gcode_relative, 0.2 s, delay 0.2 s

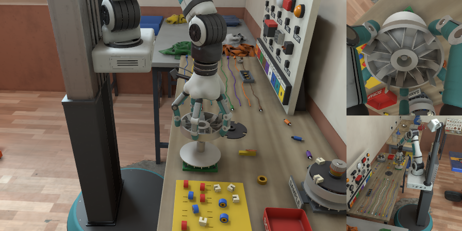R 321 -401 135, 0 -1 -100, 100 -6 0, 114, tips 0 -66 147, 63 -21 146, 38 52 147, -38 52 147, -61 -20 147. Base. Camera 235 -1089 565, 1 86 -51, 100 -1 0

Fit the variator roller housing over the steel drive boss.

G91 G1 X-0.4 Y0.0 Z-17.5 A0.0 B0.0 C0.0 S99.0
